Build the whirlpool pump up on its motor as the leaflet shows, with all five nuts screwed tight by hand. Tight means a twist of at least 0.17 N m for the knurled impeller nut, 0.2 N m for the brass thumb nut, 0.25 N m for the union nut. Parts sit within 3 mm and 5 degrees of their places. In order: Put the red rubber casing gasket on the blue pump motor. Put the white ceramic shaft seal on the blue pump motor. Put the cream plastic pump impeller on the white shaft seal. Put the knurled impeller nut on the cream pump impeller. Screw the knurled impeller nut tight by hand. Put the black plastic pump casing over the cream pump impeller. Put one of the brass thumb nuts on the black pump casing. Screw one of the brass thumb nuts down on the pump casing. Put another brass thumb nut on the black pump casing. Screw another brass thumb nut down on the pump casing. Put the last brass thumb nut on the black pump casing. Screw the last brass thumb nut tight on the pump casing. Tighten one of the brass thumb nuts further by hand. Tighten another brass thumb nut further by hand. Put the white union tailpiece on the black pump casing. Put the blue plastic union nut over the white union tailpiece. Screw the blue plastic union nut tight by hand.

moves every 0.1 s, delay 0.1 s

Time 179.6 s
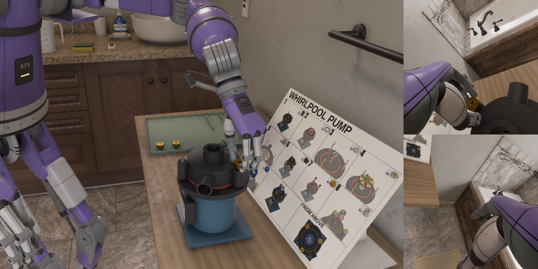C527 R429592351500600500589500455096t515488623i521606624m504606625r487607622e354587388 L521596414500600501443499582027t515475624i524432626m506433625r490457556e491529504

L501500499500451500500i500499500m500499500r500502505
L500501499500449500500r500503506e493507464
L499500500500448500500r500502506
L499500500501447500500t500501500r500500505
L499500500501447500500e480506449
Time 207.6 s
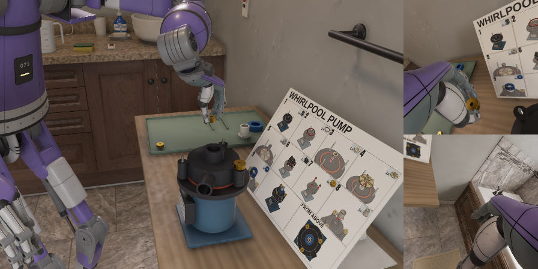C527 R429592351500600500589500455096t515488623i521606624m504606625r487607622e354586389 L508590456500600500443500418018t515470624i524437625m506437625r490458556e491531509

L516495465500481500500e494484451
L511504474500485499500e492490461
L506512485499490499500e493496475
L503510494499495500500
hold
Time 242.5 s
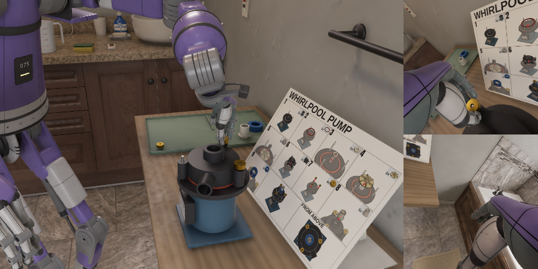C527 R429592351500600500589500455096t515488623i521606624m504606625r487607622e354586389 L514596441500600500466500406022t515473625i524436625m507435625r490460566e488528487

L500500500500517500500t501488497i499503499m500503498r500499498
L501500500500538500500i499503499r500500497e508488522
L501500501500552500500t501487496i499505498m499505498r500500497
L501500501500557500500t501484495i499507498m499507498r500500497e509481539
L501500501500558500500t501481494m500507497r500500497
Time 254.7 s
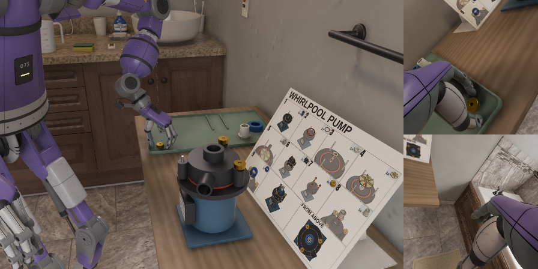C527 R429592351500600500589500455096t515488623i521606624m504606625r487607622e354586389 L466642517500600500402500521037t515479624i523428625m507427625r490460566e459539570

Lt500489500i500510500m500510500
Lt500496499i500501500m500502499
Lt500499500i500500501m500501500
Lt500497499i500501500m500502499
Lt500490498i500506499m499506499r500500498
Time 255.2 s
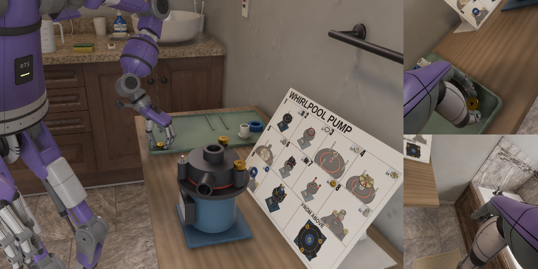C527 R429592351500600500589500455096t515488623i521606624m504606625r487607622e354586389 L466642517500600500402500521023t515471624i524433626m507434625r490460566e459539570

Lt501486496i499508498m499508498r500500497
L500499500t501490497i499505498m500506498
L500496500t501490497i499506498m500506498r500500497
L500492500r500500497
L500486500t501489497
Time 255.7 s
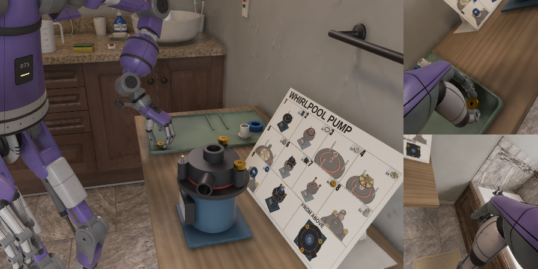C527 R429592351500600500589500455096t515488623i521606624m504606625r487607622e354586389 L466641518500600500402500521018t515469624i524436625m506436625r490460562e459538570

L500482500r500499497
L500487500t501488497m500506498
Lr500499497
Lr500499498
L500500500t501487496m500507497
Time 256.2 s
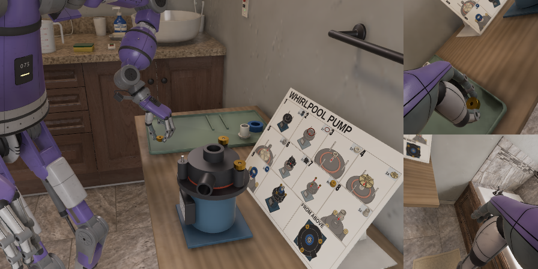C527 R429592351500600500589500455096t515488623i521606624m504606625r487607622e354586389 L466636517500600500402500521018t515469624i524436625m506436625r490458557e457534573

L500498499500499500500i499506498r500499499
L501488494500495501500t501486496i499507499r500499499
L504477486500490500500
L507470475500485500500i499507498
L509468465500482500500t501485495m500508497
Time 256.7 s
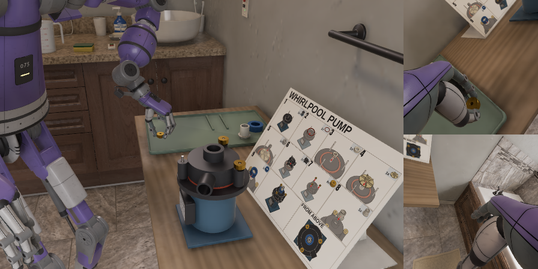C527 R429592351500600500589500455096t515488623i521606624m504606625r487607622e354586389 L467630514500600500401500511018t515469624i524436625m506437625r490457556e457534573

L509469459500481500500e529520470
L510472458500481500500e534523460
L511474458501481500500
L511473456501481500500
L511474455500481500500
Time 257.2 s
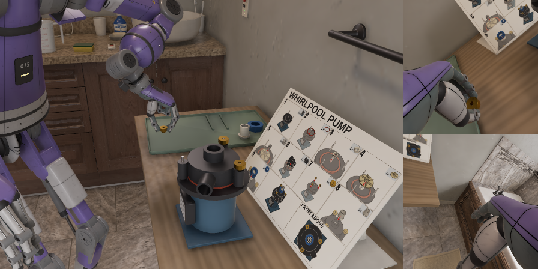C527 R429592351500600500589500455096t515488623i521606624m504606625r487607622e354587389 L472615493500600500403500478018t515469624i524436625m507437625r490457556e470543558

L510476455500481500500e528510440
L510478456500482500500e534487432
L511478457501483500500e534470430
L512479458501482500500e526467434
L511479456500481500500e516470439
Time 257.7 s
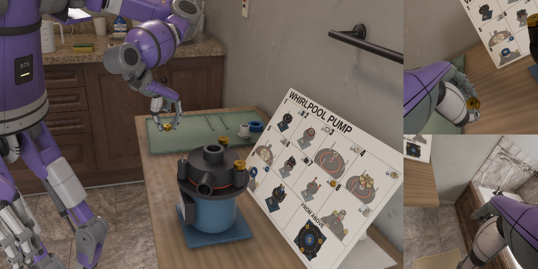C527 R429592351500600500589500455096t515488623i521606624m504606625r487607622e354586389 L478603471500600500415500448018t515469624i524436625m507437625r490457556e486543527

L511479454500481500500e509471443
L511480453500482501500e504467444
L511481452500488501500e499463447
L512482452500494500500e494461450
L513482450e489460451
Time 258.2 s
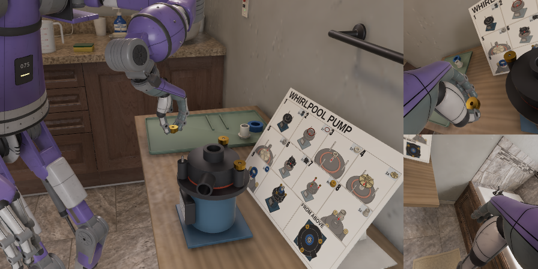C527 R429592351500600500589500455096t515488623i521606624m504606625r487607622e354586389 L484593447500600500432500426018t515469624i524436625m507437625r490457556e491526497

L513485449e485468453
L512489451e484484459
L511495455e484498464
L508504467
L505511481
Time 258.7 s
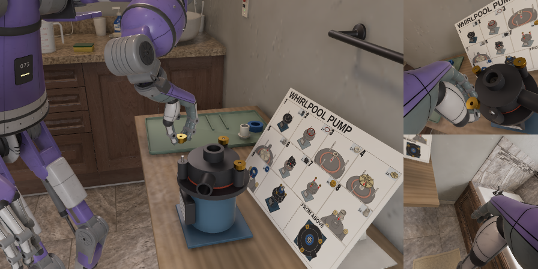C527 R429592351500600500589500455096t515488623i521606624m504606625r487607622e354586389 L490588423499600501433500426018t515469624i524436625m507437625r490457556e484514474

L502511493
hold
L500501500
hold
hold
L500505500
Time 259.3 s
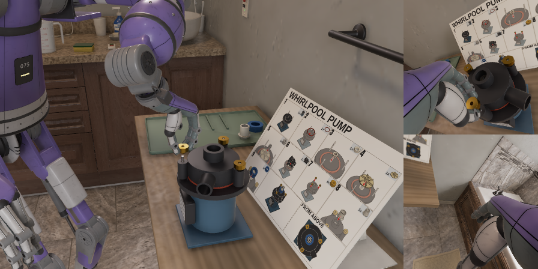C527 R429592351500600500589500455096t515488623i521606624m504606625r487607622e354586389 L491591420500600500433500426018t515469624i524436625m507437625r490457556e481517470

L499510500
L499514500
L500513500
L500509500
L500504500
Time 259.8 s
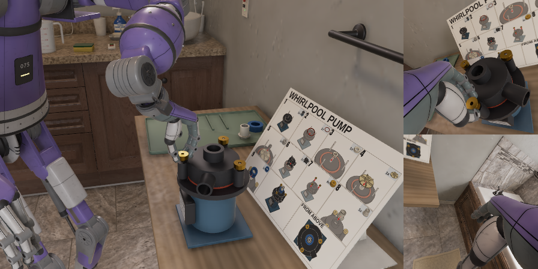C527 R429592351500600500589500455096t515488623i521606624m504606625r487607622e354586389 L490596420500600500433500426018t515469624i524436625m507437625r490457556e481520469

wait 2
Lt502482494i498508498m499509496
Lm499510496e502514505
Lt502481494i499509498e503526508
Le502531509
Le499531508
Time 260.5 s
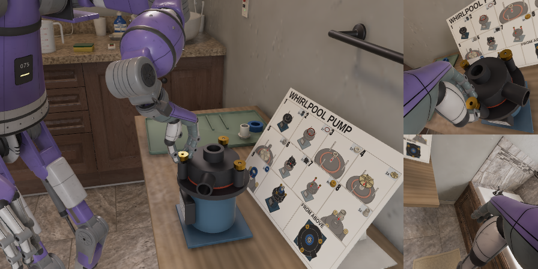C527 R429592351500600500589500455096t515488623i521606624m504606625r487607622e354586389 L490596420500600500433500426017t515468624i523436625m506437624r490457556e482525471

L500502500500506500500t502483495i498508498m500509497e500525510
L500502500500524500500t502484495
L500502500499542500500t502485495i498507498m500508497
L500502500499552500500t501486496i499507498
L500502500500553500500m500507497e516483536
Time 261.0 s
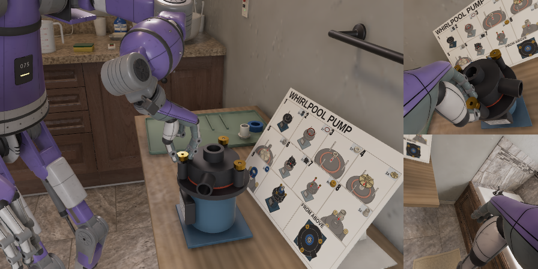C527 R429592351500600500589500455096t515488623i521606624m504606625r487607622e354586389 L490596420500600500414500449017t515469624i523436625m506437625r490457556e484532478

L500502500500553500500t501486496i499506498
L500502500500554500500t501486496m500507498e513482542
L500502501500553500500
L500502501500554501500t502485495e507485542
L500502500500553501500
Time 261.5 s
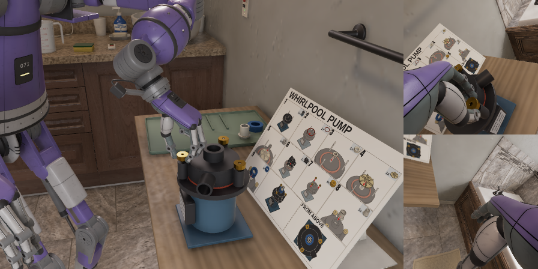C527 R429592351500600500589500455096t515488623i521606624m504606625r487607622e354586389 L491596420501600500408500539018t515469624i523436625m506437624r490457556e491524498

L500501500500552501500e502482530
L499502501500549501500t501484495i499507498m500507497
L499502501499545501500t500483495m500508497e499472503
L499502500499538501500i499508498
L499501500499529500500
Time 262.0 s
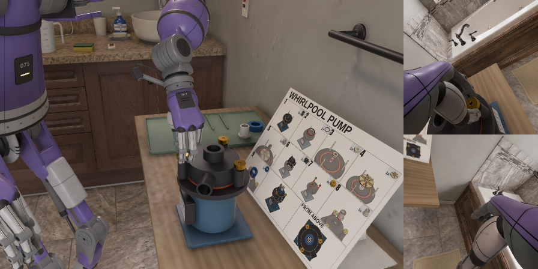C527 R429592351500600500589500455096t515488623i521606624m504606625r487607622e354586389 L491596421500600501471499596017t515469624i523436625m506437624r490457556e492514510

L500501500500522500500e499493493
L500502500500520500500
L500501500500520500500e503532513
L500501500500515500500
L500501500500507501500t501485495i500506498m500507497
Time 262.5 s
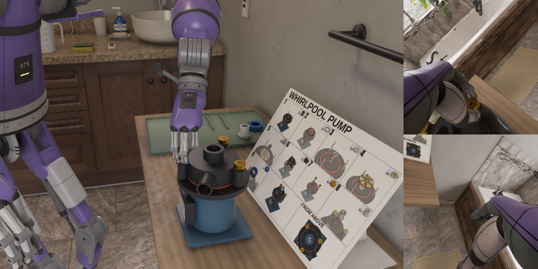C527 R429592351500600500589500455096t515488623i521606624m504606625r487607622e354586389 L491596421501600500513500599017t515469624i523436625m506437624r490457556e492513509

hold
hold
L500500499t501487496i499505499m500506498
L500500498500499500500t500495499i499502500m500502500
L500500497500491500500t500501500i500499500m500499500e499482492
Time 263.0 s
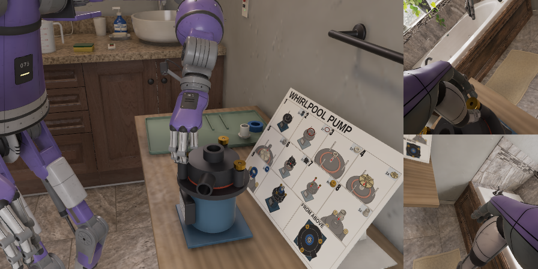C527 R429592351500600500589500455096t515488623i521606624m504606625r487607622e354586389 L491596420500600500519500598018t515469624i524436625m506437624r490457556e492516510

L501500498500483500500
L501500499500479500500t500501500i500498500m500498500e498475491
L499500500500478500500t500501500i500497500m500497500e500496501
L498500500500477500500m500497500e502517511
L500499499500467500500i500499500e502539517
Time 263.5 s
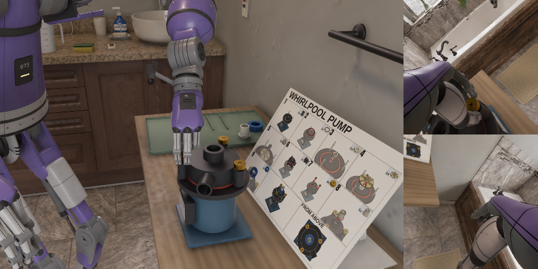C527 R429592351500600500589500455096t515488623i521606624m504606625r487607622e354587389 L491596420500600500488500599025t515473624i524433625m506435625r490457556e492509507

L501501500500454500500t501500499
L503500500500445499500
L502498499499442499500t500501500i500499500m500499500r500501503
L500499499500441499500r500501505e496520462
L500500500500441500500r500502505
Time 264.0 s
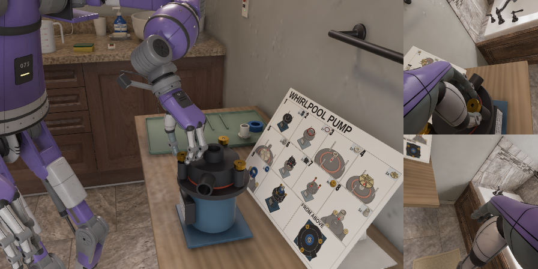C527 R429592351500600500589500455096t515488623i521606624m504606625r487607622e354586389 L491596420499600499417500556027t515475624i524432625m506433625r490458557e492526506

L500501500501442500500e489511449
L499501501502442500500
L499500501502441499500e483510452
L498501501502440500500e482500454
L499500501501442500500e483488457
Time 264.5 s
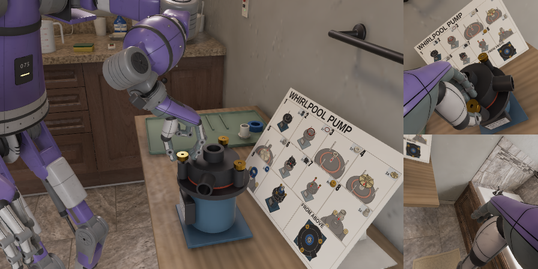C527 R429592351500600500589500455096t515488623i521606624m504606625r487607622e354586389 L491596420500600499410500457028t515475624i524432625m506432624r490459561e486533483

L499500501501442500500e483484461
L499500500501457500500r500500502
L499499499501480500500
L500500500500495501500m501499501r500501504e498510500
Lt500495500i500504500m501503501
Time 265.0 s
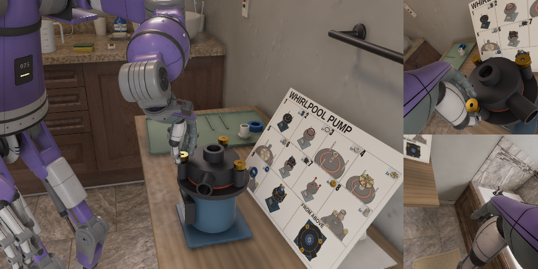C527 R429592351500600500589500455096t515488623i521606624m504606625r487607622e354586389 L491596420500600500458500409028t515475624i524432625m506432625r490459563e480529468

L500500501500501500500
Lt500501500i500504500m500505500
L500500500500501500500t500498499i500499500m500501499
L501500500500515500500t501491498i499502500m499503499r500499499
L501500500500536500500t502481495i499506498m499507497r500500497
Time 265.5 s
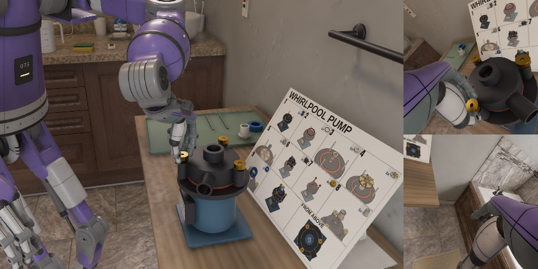C527 R429592351500600500589500455096t515488623i521606624m504606625r487607622e354586389 L491596420500600500456500410023t515473624i524435625m507436625r490460566e480531469

L501500500500552500500t502474491i499511496m499511495r500500497
L501500501500558500500t502474490i499510496m500511495r500500497
L501500501500559500500t501476491r500500497e518479536
L502500500500560500500t500477492i498509498
L502500500500560500500t499478492i498508498m500510496r500499497e515479544
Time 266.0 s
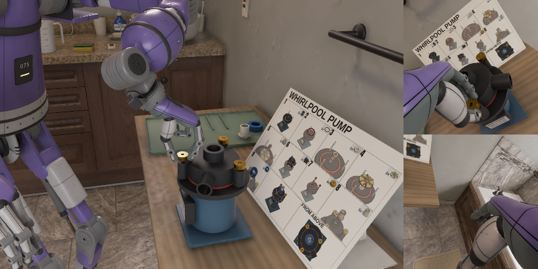C527 R429592351500600500589500455096t515488623i521606624m504606625r487607622e354586389 L491596420500600500402500480017t517470624i524438624m506438624r490460561e487525481

L502500500499559500500t499479493m500509497
L502500500499559500500t499480493i499507498m500508497r500499497e509483547
L502500500500560500500t498482494i500506498m500507497
L501500500500559500500t498483495i500505499m500506498r500499498e502481532
L501501500500557501500t497485496
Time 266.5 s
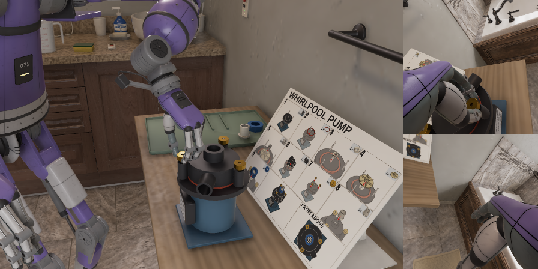C527 R429592351500600500589500455096t515488623i521606624m504606625r487607622e354586389 L491596420500600501433499574017t517470624i524438625m506438624r490459557e492516503

L501501500499547501500t498486496i499504499m500506498r500499499e497469500
L502500499498530500500t498487496r500499499
L501500499499517500500t498488496i499504499m500505498
L501501499500511501500i499503499
L500501500501511501500e493479480
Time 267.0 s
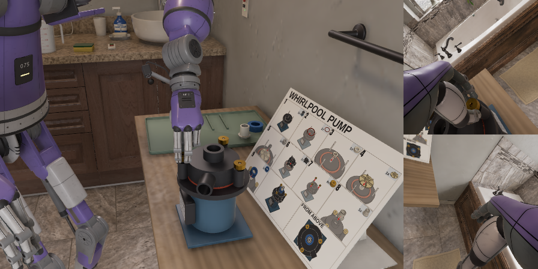C527 R429592351500600500589500455096t515488623i521606624m504606625r487607622e354586389 L490596420500600500487500599018t515470624i524438625m506437625r490457555e491504504

L501500499500510500500t499487497i499504499m500506498e493482482
L501501497499510499500t499485495i499505498m500507497
L501500498499510499500t499484495i499506498
L502500499500510500500i499504499m500505498
L502500499500511500500t499482495
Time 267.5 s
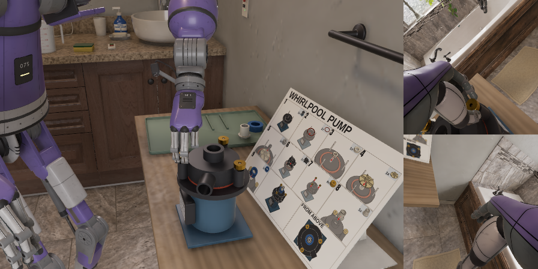C527 R429592351500600500589500455096t515488623i521606624m504606625r487607622e354586389 L491596420500600500505500600018t515471624i523438624m506438624r490457555e490502502

L502500499500511500500m500506498e505531516
L502500499499509500500t499489497i500503499m500504499
Lt500498500i500501500m500501500
L502500498500499500500t500501500i500499500m500499500
L501500498500492500500t499502500i500499500m500499500
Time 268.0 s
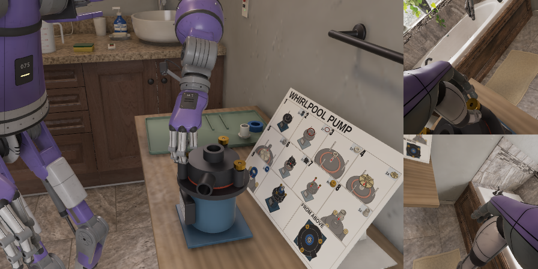C527 R429592351500600500589500455096t515488623i521606624m504606625r487607622e354587389 L491596420500600500519500598019t516472624i524437625m506437625r490457555e492514509

L501500499500486500500t499502500i500498500m500498500e496473486
L501500500500484500500i500497500m500497500
L500500500500485500500t500501500e494473483
L498501501500485500500t500501499
L499500501500484500500
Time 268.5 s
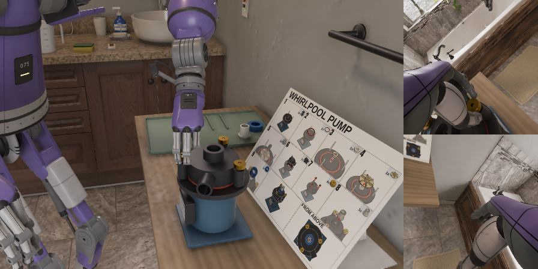C527 R429592351500600500589500455096t515488623i521606624m504606625r487607622e354586389 L491597420500600500496500600026t515475625i524434625m506434625r490457555e490502502

L501499500500482500500m500499500r500501502
L501501500501471500500i500499500m500498500r500501505
L501500500500457500500i500498500r500502507e503534505
L501499499499447499500r500502506
L501499499499442499500t500500501m501499501r500501505e499522473
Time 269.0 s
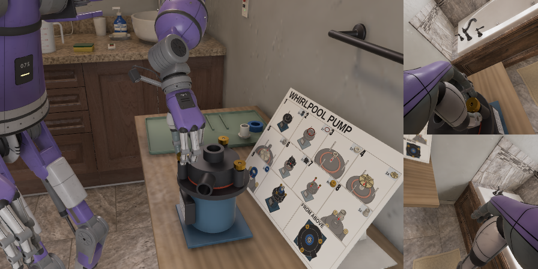C527 R429592351500600500589500455096t515488623i521606624m504606625r487607622e354586389 L491596420499600500446499584028t515475624i524432625m506432625r490459561e492513508

L500501500500441500500
L500500500501441500500r500500502e492515454
L499499500501442500500e488512452
L499500500501442500500e486510453
L499502501501441500500
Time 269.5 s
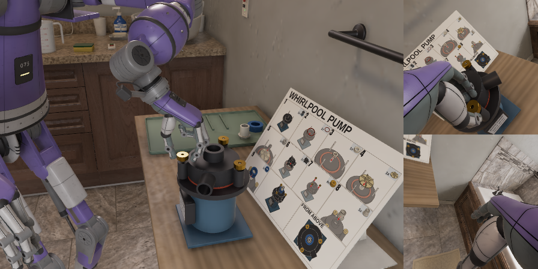C527 R429592351500600500589500455096t515488623i521606624m504606625r487607622e354586389 L491596420499600499400499497029t515476625i524432625m507431626r490460566e489522490

L499501501502441500500e482518460
L498500501502441500500e481515464
L498500500501441501500e481505466
L498500500501458500500
L500499500501480500500e493507491
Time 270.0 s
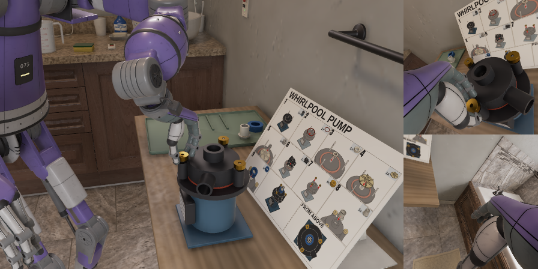C527 R429592351500600500589500455096t515488623i521606624m504606625r487607622e354586389 L491596420500600499450499413029t515476625i524432625m507432626r490460566e481529471

L499501501t500498500m500501500e498514501
Lt500494500i500504501m500506500e500511503
Lt500494500
Lt500499500i500505500
Lt500496499i500501499m499501499
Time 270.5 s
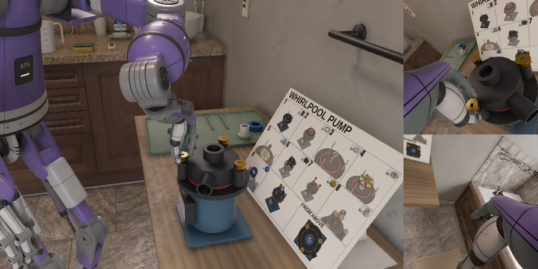C527 R429592351500600500589500455096t515488623i521606624m504606625r487607622e354587389 L491596420500600500458500409022t515473625i524435626m507436626r490460566e479533469

L501500500500515500500t500491498i500502499m499503498r500500498
L501500500499536500500t501487496i499503498m500505497r500500497
L501500500499552500500t501485495i499505498m500506497r500500497e517483526
L501500501500557500500t500485495r500500497
L501500500500559499500t500482494i499506498m500507497r500500497e517478534
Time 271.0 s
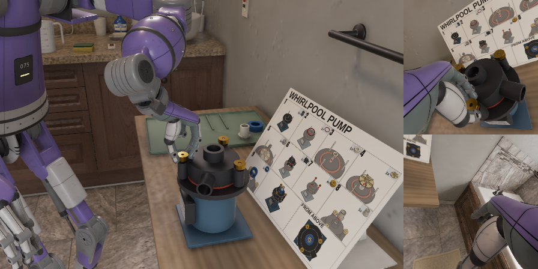C527 R429592351500600500589500455096t515488623i521606624m504606625r487607622e354587389 L491596420500600500418499443019t516471624i523437624m506437625r490460562e483530475

L501500500500559500500t500480493i499507498m500509497
L501500501500559500500t500479493i499507498r500499497e515480544
L502500500500560500500
L502500500499559500500r500499497e509483547
L502500500499558500500r500499498
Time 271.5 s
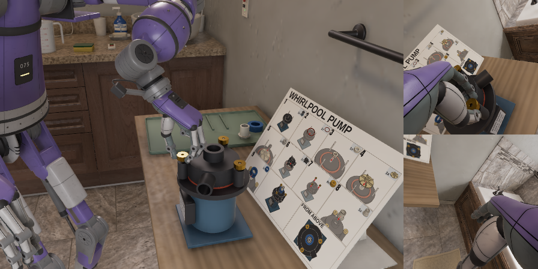C527 R429592351500600500589500455096t515488623i521606624m504606625r487607622e354586389 L491596420500600501409500542018t516470624i523438624m507437625r490459558e491520494

L501500500500557500500t500480494i499506499m499508497e503481533
L501501500500556501500t500481494i499505499r500499499
L501500500499548501500t499482494m500507497r500499499e497467500
L502500500499532501500t499484495m500507497
L501500499499520500500
